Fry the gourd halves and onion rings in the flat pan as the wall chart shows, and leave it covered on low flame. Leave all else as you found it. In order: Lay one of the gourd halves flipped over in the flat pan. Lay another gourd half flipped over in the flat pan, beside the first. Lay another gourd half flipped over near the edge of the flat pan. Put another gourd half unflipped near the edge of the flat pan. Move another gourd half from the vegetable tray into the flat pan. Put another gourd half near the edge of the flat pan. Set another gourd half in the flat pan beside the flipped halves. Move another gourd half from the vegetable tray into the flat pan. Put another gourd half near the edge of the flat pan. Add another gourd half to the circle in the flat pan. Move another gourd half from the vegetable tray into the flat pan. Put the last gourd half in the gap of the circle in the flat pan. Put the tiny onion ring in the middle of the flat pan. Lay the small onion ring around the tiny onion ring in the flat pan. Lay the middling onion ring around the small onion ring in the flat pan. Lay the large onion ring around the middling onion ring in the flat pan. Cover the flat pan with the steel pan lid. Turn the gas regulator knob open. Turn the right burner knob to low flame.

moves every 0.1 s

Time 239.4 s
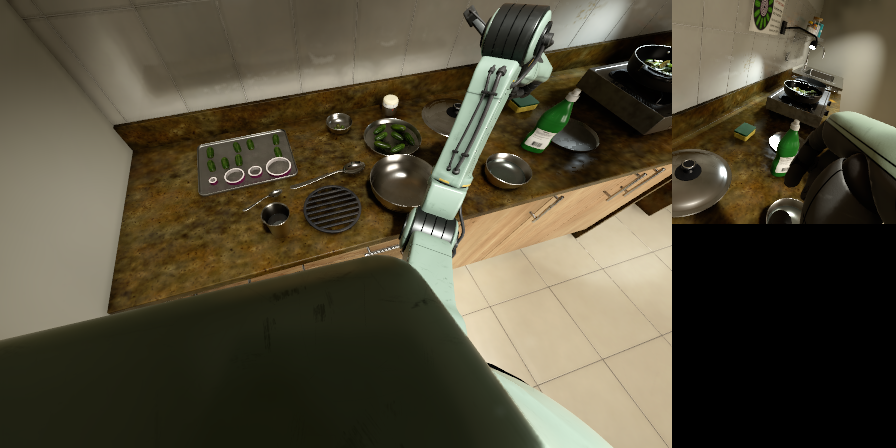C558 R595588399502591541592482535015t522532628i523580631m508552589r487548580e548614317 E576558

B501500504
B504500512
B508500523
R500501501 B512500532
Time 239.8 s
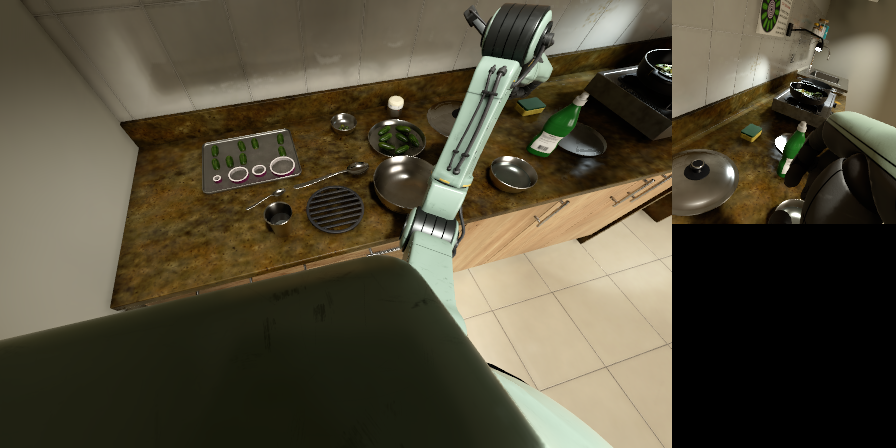C557 R595588399502591541592482535015t522532628i523580631m508552589r487548580e549614317 E576558

B515501539
R499500501 B517501547
B519501552
B521501557
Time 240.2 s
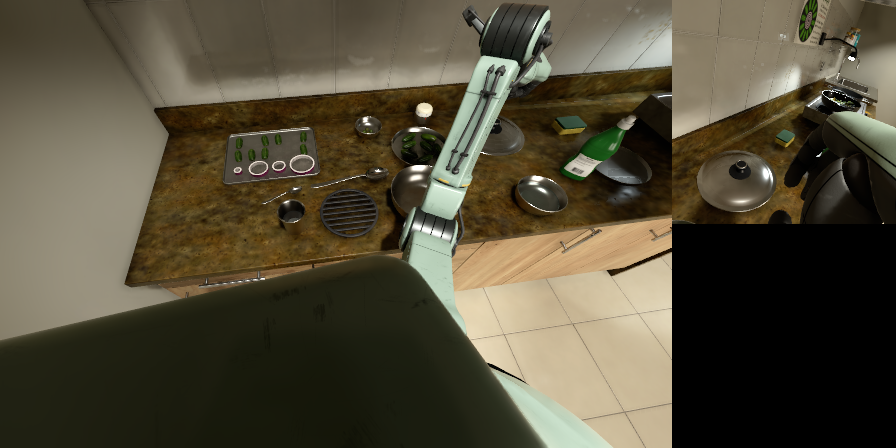C557 R594588399502591541592482535015t522532628i523580631m508552589r487548580e548614317 E576558

B522501561
B523501564
B524502564
R499500500 B524502564
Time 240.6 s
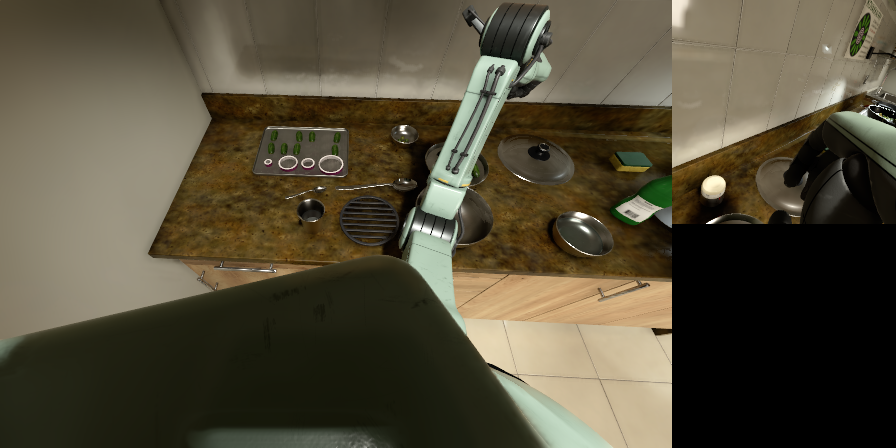C558 R594588399502591541592482535015t522532628i523580631m508552589r487548580e547614319 E576558

B523501561
B521501556
B519501553
B517501548
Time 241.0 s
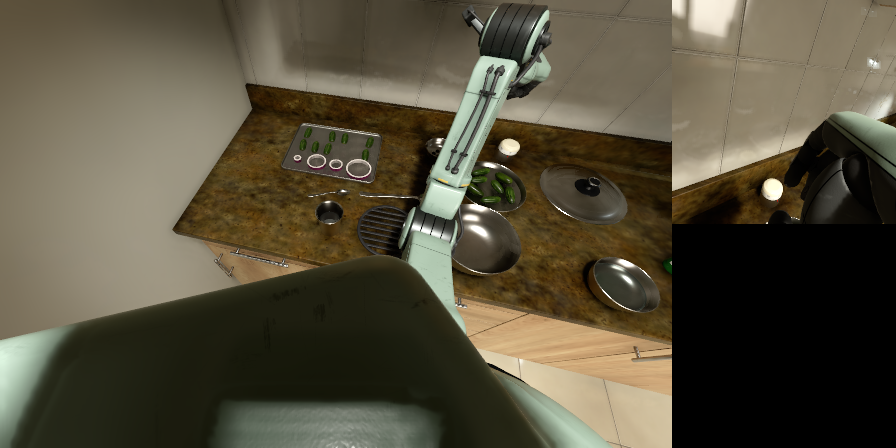C558 R594588399502591541592482535015t522532628i523580631m508552589r487548580e548614317 E576558

B515501540
B512501532
R501499499 B509501523
R501499499 B505500514
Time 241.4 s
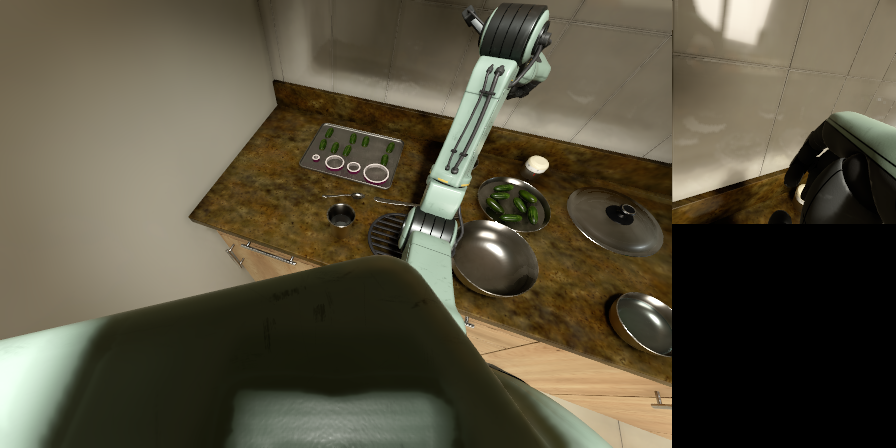C558 R594588399502591540592482535015t522532628i523580631m508552589r487548580e548614317 E576558

R501499498
hold
hold
hold
